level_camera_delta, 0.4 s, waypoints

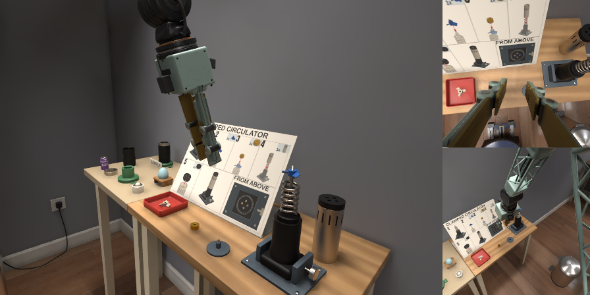R -30 160 611, 27 95 15, 52 -1 -86, 44. Camera 395, 1 23 97, 100 -3 0

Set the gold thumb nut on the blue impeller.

R467662530483493529500
